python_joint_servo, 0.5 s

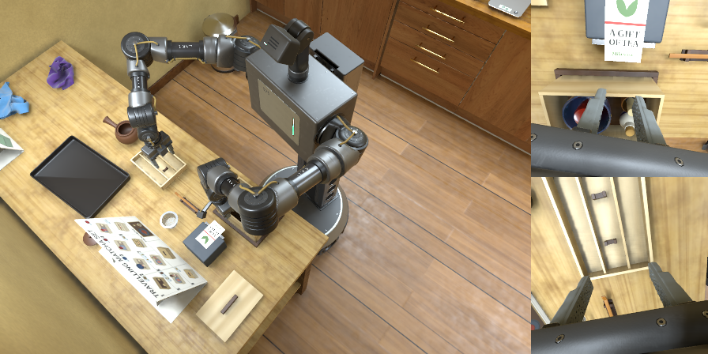R joints 104 38 -118 106 -69 6 56, 506 -289 124, -1 0 -100, -98 -19 1, 74. L joints 106 8 -112 109 -66 9 9, 458 68 151, 0 0 -100, -1 -100 0, 36. Torso joints 745. Base. Camera 630 631 1453, -26 -39 -88, -78 62 -5
right.servo_j([1.810, 0.660, -2.054, 1.851, -1.198, 0.100, 0.975])
right.gripper.move(0.074)
left.servo_j([1.853, 0.147, -1.960, 1.908, -1.153, 0.152, 0.162])
left.gripper.move(0.036)
torso.move(0.745)
base.move(0.000, 0.000, 0.000)

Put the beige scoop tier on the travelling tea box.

right.servo_j([1.725, 0.724, -2.128, 1.676, -1.111, 0.069, 0.766])
left.servo_j([1.839, 0.253, -2.077, 1.617, -1.120, 0.243, -0.080])
torso.move(0.746)
